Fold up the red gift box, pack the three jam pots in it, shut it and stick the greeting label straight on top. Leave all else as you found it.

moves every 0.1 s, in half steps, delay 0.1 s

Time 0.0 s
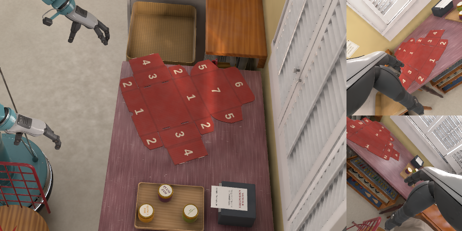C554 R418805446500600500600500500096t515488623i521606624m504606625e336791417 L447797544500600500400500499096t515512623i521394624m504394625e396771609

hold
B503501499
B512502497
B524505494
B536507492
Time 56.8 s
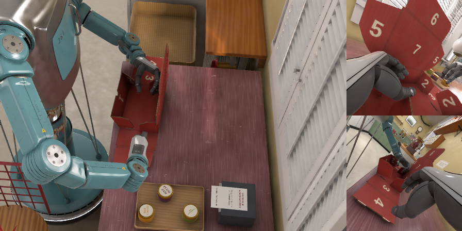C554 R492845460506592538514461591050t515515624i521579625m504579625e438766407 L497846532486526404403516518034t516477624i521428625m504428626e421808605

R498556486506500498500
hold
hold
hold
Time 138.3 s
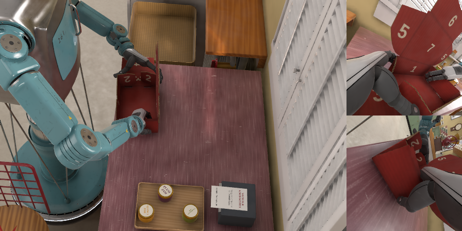C554 R500856495547588507497494600003t515540622i520557624m504559623e454768420 L489849545493526404400500507096t516536606i521370607m504370608e408805613

L498502494500492500500
L500502494500492500500
L500502492500490500500
L500502492500490500500
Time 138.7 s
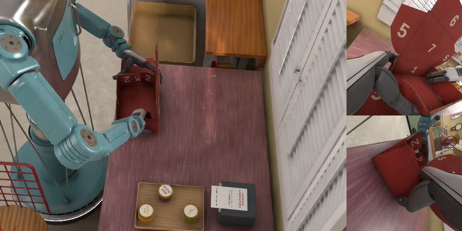C554 R500856495547588507497494600004t515539622i520557624m504558623e454768420 L488850544499526404400500501096t516537606i521370607m504370608e405805610

Ri500484493 L500502492500492500500t499499501
L500502494500494500500
hold
Ri498486494
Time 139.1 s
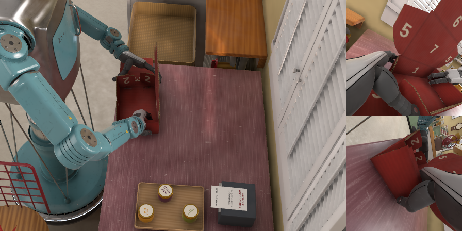C554 R501856494548588506497495600004t515539622i522557624m504558623e454768420 L488850543503526404400500497096t516537606i521370607m504370608e403805609

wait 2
R496498507t502514495i500493497m500495498 Lt498499501
R495498510t501500500i501500500m500499500
R495498512t500499500i501501500m500501500
R495498512t501500499i500502500m500502500
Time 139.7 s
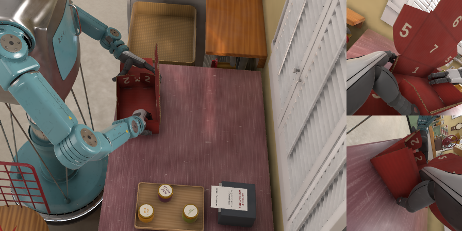C554 R501856495548588506497494600008t514534623i522557624m504558623e454768420 L488850543503526404400499497096t515537606i521370607m504370608e403805609

Rt501501499i500503500m500503500 Lt498499501
R497500505
Rt502505498 Li500501500
Rt502506498m500501500
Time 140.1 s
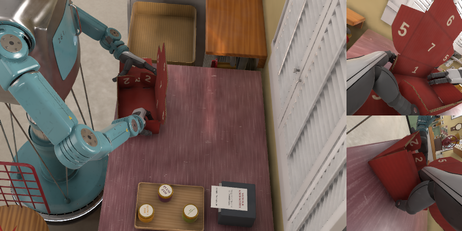C554 R501856496548588507497494600015t514531623i522561624m504561623e454768421 L488850543503526404400500496096t515536606i521370607m504370608e403805609

Rt502507498
Rt502508498 Li500501501
Rm500499500 Lt499499501
Rt503509497
Rt503509497i501499500
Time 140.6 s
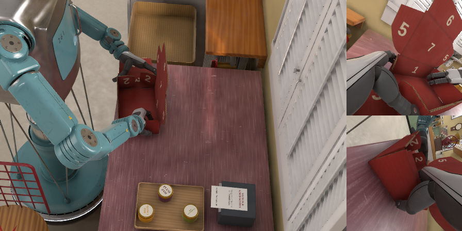C554 R501856496548588507497494600015t514532623i522561624m504561623e454768421 L488850543503526404400500496096t515536606i521370607m504370608e403805609

Rt503510497m500499500 L501500496499498498500
Rt503510497 L500500494499496498500
L500500492500494500500
Rt503511496m500499499 L501502489500494500500
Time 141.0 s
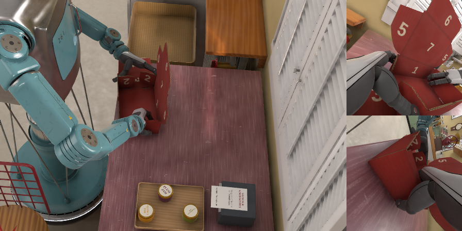C554 R501856496548588506497494600013t515533623i523560624m504561623e454768421 L488850543505526404400500495096t515536606i521370607m504370608e402805608

Ri499499500 L501502489499494498500e497502489
Rt503512496i499500500
Rt504513495m500499500 Li500499500
Rt504514495 L503500495
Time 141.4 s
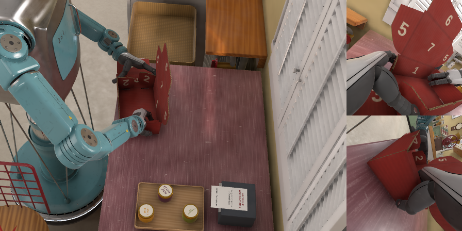C554 R501856495548588506497495600013t514533622i522560624m504561623e454768421 L488850542507526404400500493096t515537606i521371607m504370608e402805608

Rm500498500
Rt504514495
Lt499499501i500505504m500503503
Rt504515495i500499500 L503500497i500506505m500505504
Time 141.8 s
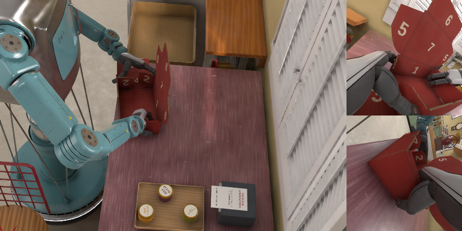C554 R501856495548588506497495600012t515533622i522560624m504560623e454768421 L488850542506526404400500493096t515537606i521370607m504370608e402805608

L502500501t499500500m500505504
L501500504t500497502i500503501m500500499
L501500504t500495504i500504502m500499499
Rt504513495 Lt499494505i500504502m500500499
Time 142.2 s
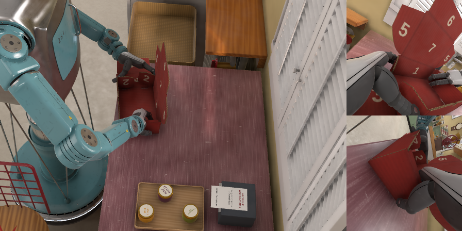C554 R501856495548588506497495600009t515536622i522560624m504560623e454768421 L488850543507526404400500493096t516537606i521374611m504374611e402805608

Rm501499500 L501500498
Rm501499499
hold
R496504507
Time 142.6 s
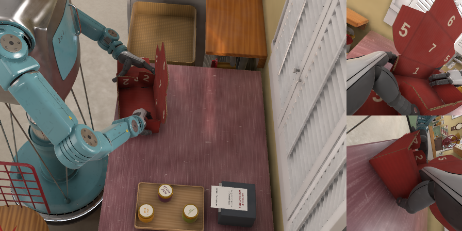C554 R501856495548588506497495600008t516537621i522560624m505560623e454768421 L488850544507526404400500493096t516536607i521375611m504374611e402805608

R496510507 Lt500495503
R494510508
R495514506t504511496
R495518506m499499500
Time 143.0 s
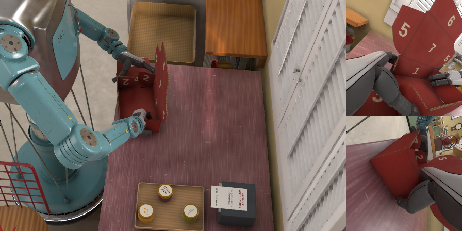C554 R501857496548587507497494600008t515537621i522559624m505560623e454769421 L488850544507526404400500493096t516536606i521375611m504374611e402805608

R495520506
hold
Rt505512495
Ri501501501
hold
Rm500501500
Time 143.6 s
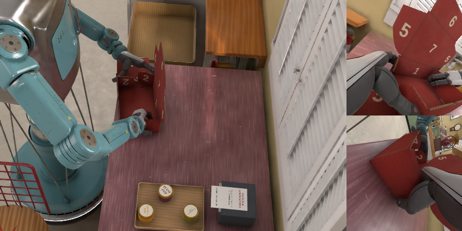C554 R501857496548587508497493600009t515535621i522557623m504560623e454769421 L488850544507526404400500493096t516536606i521376612m504374611e402805608

R495522504i502502501
R495524504i502503501
R494526502t505514495 Lt500498502i500501501
R494526502i501503502 L501502496t500501500i500499500
Ri501503502 L499502496t500500499i500499499m500499499
L497502497t500499500i500499499m500498499
Rt505515495i502504502
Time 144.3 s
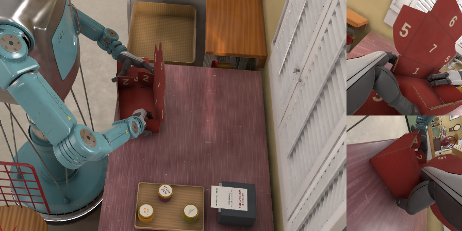C554 R501857496548587508497493600009t515535621i522558623m504560623e454769421 L488851544507526404400500492096t516537605i521374611m504374610e401805608

Rt505515496i502504503 Lm500499499
Ri502505503
hold
Rt505516495 Lt499498502i500501500
hold
Ri501506502 L499502496t499498502i500502500
R495526504497498503500t505516494
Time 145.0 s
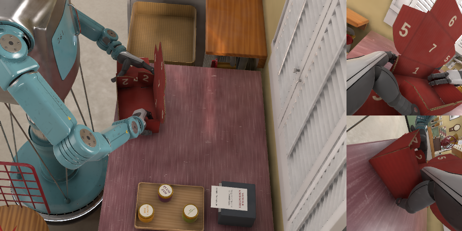C554 R501857496548587508497493600008t516536622i522558623m504560623e454769421 L487851544507526404400500492096t516536606i521374610m504372609e401805608

R495522504497488503500 Li500502501
R497518503499478502500t502504500i500509503m500502502
R497516503499482502500t500497502i499506502m500500502
Rt499495502m500499502 Lt499498502
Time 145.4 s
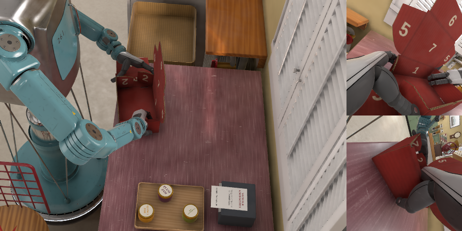C554 R501857496547588513486493599010t516535623i521558623m504562624e459765423 L487851544507526404400500492096t516536606i521375610m504372609e401805608

Ri500506502m500497501 Li499501502
Rm500496500
Rm500495500 Lt499498501
Rm500495500
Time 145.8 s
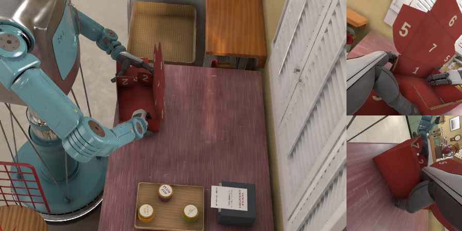C554 R501857497546588513486493599011t515531624i520556623m504557625e459764424 L487851544508526404400500492096t516536607i521374610m504372609e401805608

Rm500495500 Li500502501
Rt500506499i501504502m501498499
Rt502520494i500496499m501495497
Rt504532486i500488495m501491494
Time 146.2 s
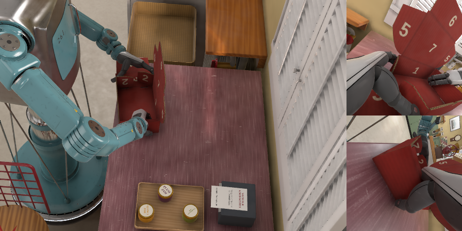C554 R501857497546588513486493599008t515533624i520556623m504554625e459764424 L487851544508526404400500492096t516536606i521374610m504372609e401805608

Rt504535483i500485493m500490494
Rt504534483i500485493m500489494
Rt504533484i499486494m501489495
R496512501498498499500
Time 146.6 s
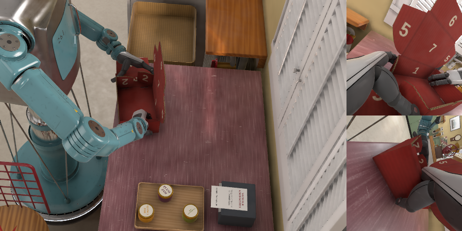C554 R501857496546588513486493599003t516535624i522553621m503554624e459764424 L487851544508526404400500492096t516536606i521374610m504372609e401805608

R496510501499498490500
R496508501502500480500
R495506504504500472500 Lt499497502i501502500
R495506504505500467500
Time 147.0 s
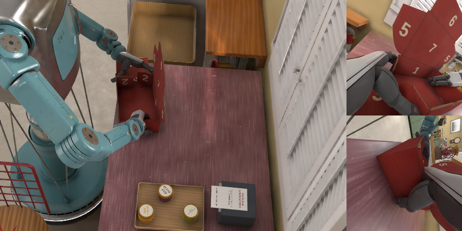C554 R501857496556582513485494599004t516535624i519553622m505554625e451771420 L487851544508526404400500492096t516537606i521375611m504372609e401805608

R494504502504498463500
R495508497503498461500
R497516497503498470500 Lt500496502i500499500
R499520496 Li499498500
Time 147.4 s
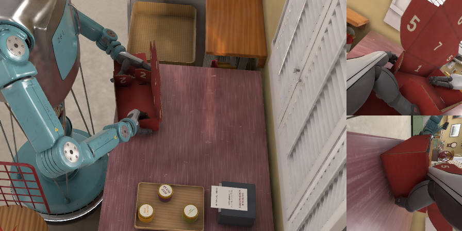C554 R500856497569571513485496599003t517535624i519553622m505553625e440780418 L487851544507526404400500492096t516536606i522376611m504372609e401805608

R501520498 Lt500497502
R501522498
R499520498504496484500
hold
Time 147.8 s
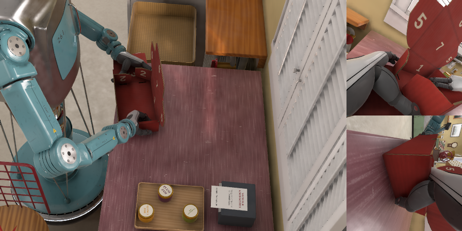C554 R500856496568572512486497599003t517535624i519553622m505553625e440780418 L487851544507526404400500492096t516535607i521374611m504372609e401805608

Lt499498502
hold
hold
R499522498507496481500 Lt498499501
R499526498506496479500
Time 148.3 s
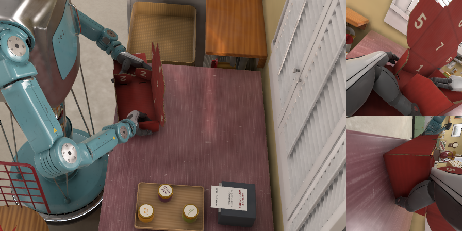C554 R501857496568572512486497599003t517535624i519553622m505553625e440780418 L487851544507526404400500492096t516535607i521374611m504372609e401805608

R498528499506496477500
R498530499506496477500
R496532499
hold
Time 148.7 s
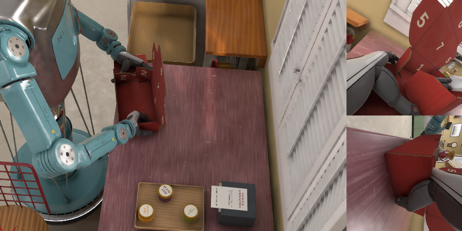C554 R501857496570570512486496599003t519535624i519553622m505553625e439781418 L487851544507526404400500492096t515535607i521374611m504372609e401805608

Lt499500500
hold
hold
R494526502 L496490522502498499500t499500499
R494520502 L493478546504496501500
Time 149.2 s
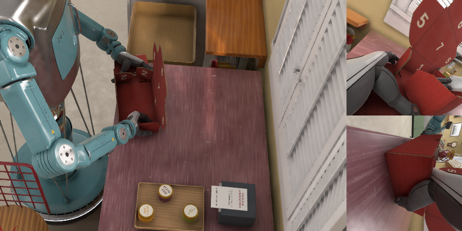C554 R501857496570571512487496599003t519536624i519554622m505553625e439781418 L487850544508526404400500492096t515535607i521374611m504372609e400804609

R493514504 L491470559508496500500t500501499
R493508506 L489470553508500500500i500497497m500499500
L493480531506500500500i500496497e484484524
Lm500498499e483500486
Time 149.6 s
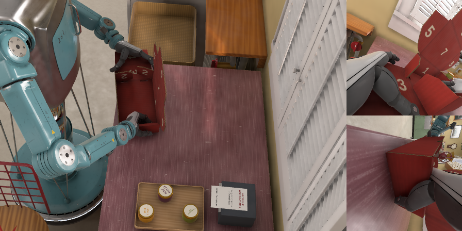C554 R501856496571569514484496599003t519536624i519554622m505553625e438781418 L485845555509532406400500491096t515536606i521373609m504372609e396799619

R497510505 L500498500e482510462
L499496502502502499500t500498502i500504503m500502502e482510462
L488478514515510500500t500492507i500510507m500508507e484488511
L476458526529520500500t500489509i500513510m500511509e493462575
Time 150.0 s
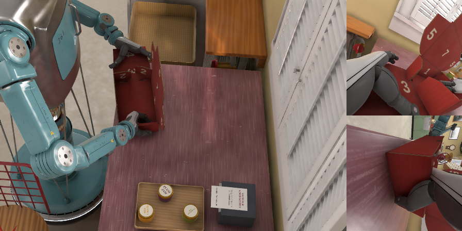C554 R501856496571568515484496599003t519536624i519554622m505553625e437781418 L484844556508535406400501492096t515535607i521373609m504372610e392799615

L474444525539528499500t500490508i500512509m500512509e514444611
L479440506545532497500t500492505i500511507m500512508e531452597
R499514502502500487500 L493440477550538491500t500495503i500512507m500512507e547482551
L508446458554542486500t500496503i500511506m500511506e567516509
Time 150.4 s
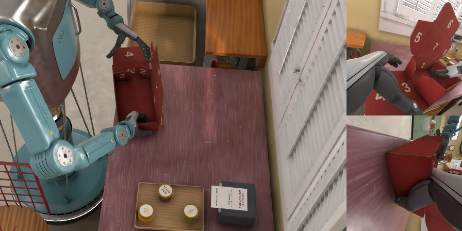C554 R501856496572568515484496599003t519536624i519554622m505553625e437781418 L478833560490561421401502514096t515523617i521388620m504386621e397791633

L519452444557542483500t500496502i500511504m500511503
L525462436558542478500t500495503i500511502m500511501
L526478427556542471500t500492504i500510500m500511500
L524496420552542465500t500491504i500511500m500513500
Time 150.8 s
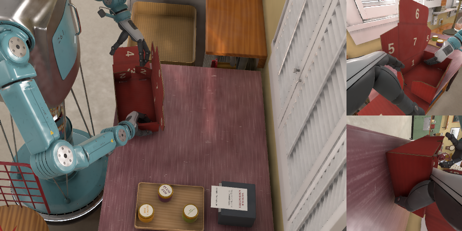C554 R501856496571568515484496599003t519536624i519554622m505553625e437781418 L482824549482589457411504544096t515517620i521402625m504400625e419800626

L521514416547540461500t500488503i500512500m500513500
L520532421540538459500t500489502i500506500m500505500
L519550438530530468500t500491501i500505500m500505500
L516564457520520477500t500489500
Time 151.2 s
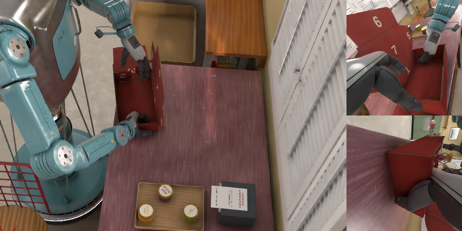C554 R501856496571568515484496599003t519536624i519554622m505553625e437781418 L487829533502600491428507569076t515504624i521414625m504413625e433805612

L512576478511512486500t500488500
L510582493t501493501i500505500
L507574502t501480500i500514499m500508499
L505560503t502469496i500521497m500512498
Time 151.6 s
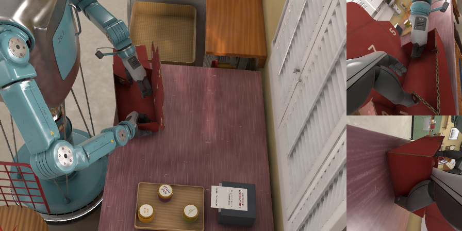C554 R501856496571568515484496599003t519536624i519554622m505553625e437781418 L490845529509600498434507575061t515493625i521418625m504416625e432806610

L503544503t502474496i500514498m500509499
L501538504t500511499i501487501m500494501
R499512498 L501534502t498525502
L499536504t498530501
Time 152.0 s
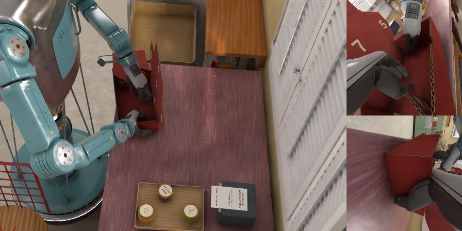C554 R500856497571569512486498599003t519535624i519553622m505553625e437782419 L490853530509600497434508575035t518473622i521425625m504421625e431806609

L500536506t496526500i500495500
L500534506t496520499
L500526508m500499500
L499526511t498502501i500502500m499500500
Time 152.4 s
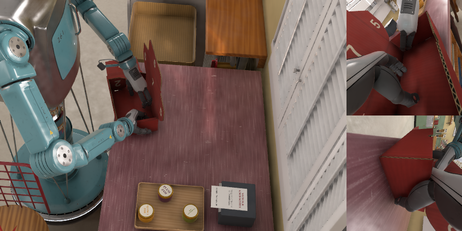C554 R500856497571570510487499599004t519535624i519553622m505554625e437782419 L491856529509600497434508575061t517493624i521416625m504417625e430806609

Lt498492501i500506500m500502500
Lt499486500i500510500m500504500
Lt499486499
R502508493511488482500 Lt497502500i500494500m500497500
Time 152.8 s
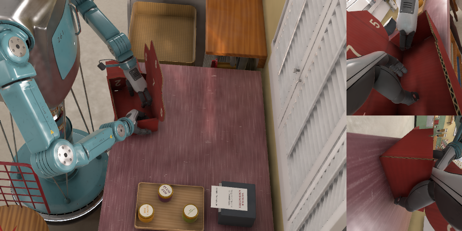C554 R500857497571570510487499599004t519534624i519553622m505554625e437782419 L490857530508600498434507575051t518488624i521423625m504420625e431806609

R500510494511482482500 Lt497505500
R500510492511478482500 Lt496506501
Rt501536482 Lt496505501
Lt495505501
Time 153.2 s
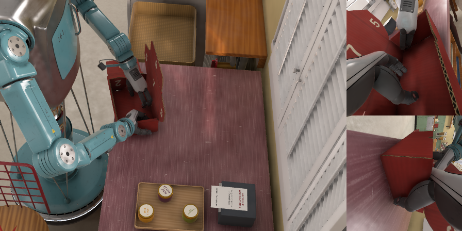C554 R500856497571569513482499598004t520533625i519551621m505552624e439780418 L490857530508600498434507575057t517489624i521416625m504416625e431806609

hold
R501502498500500500500 L502502499500500500500t495505500
Lt494505500
Rt501535482m500490494 Lt495505500m499499500
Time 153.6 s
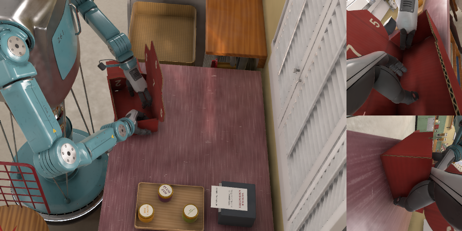C554 R500856497568572508485503599003t519534624i519552622m505552624e441779418 L490857530507600499434505575061t514492624i521416625m504416625e431806608

Lt499500500
L499502502t500499500
R499504498510488491500
R498510494518476482500 Lt501498500m501500500
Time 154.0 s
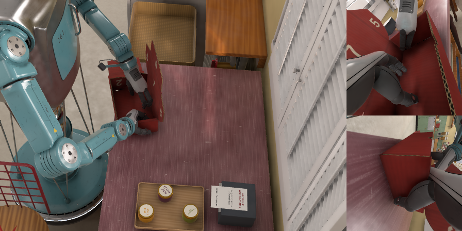C554 R500856497570571512484500599004t520533624i519552621m505552624e440780418 L490856529508600498434506575063t514494624i521416625m504415625e431806608

R497516490518474478500
R496524487511480482500i501490495 Lt499495500
R495528491m500492496 Lt498496500
R496532495 Lt497496500
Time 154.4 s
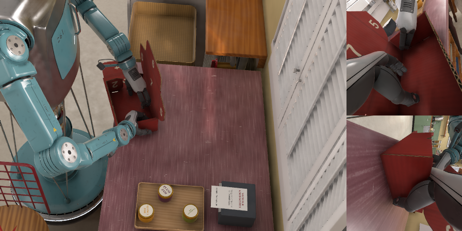C554 R500856497570568520475497597004t521532625i520550621m505551623e442778418 L489856529508600498435507575061t516492624i521416625m506416625e430806608

R496530495511488482500 Lm498499500
R494530495
Lm497498500
R501502498500500500500 L501502498500500500500
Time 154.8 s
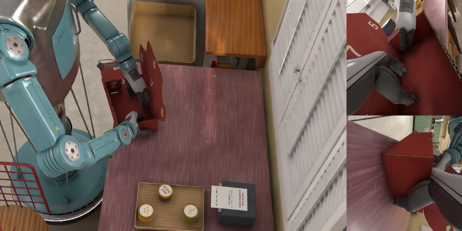C554 R500856497569569521474496597004t520532625i521550621m505551624e442778418 L489857529507600498435506576058t514490624i521416625m506417625e431806608

hold
R506500505 L504500501m496498500
Lt502501500
hold
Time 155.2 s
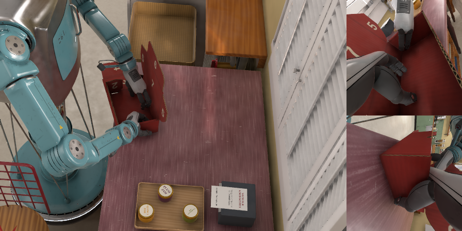C554 R500856496568571518476498597004t519534624i521552622m505553624e444776418 L489857528507600498436506576058t512489624i521416625m504416625e431806608

L501490502t503501501
L490454503m499498501
R499502504505502494500 L480418504499496502500t503501500
R502502506503514497500 L475408507494492508500t501501499
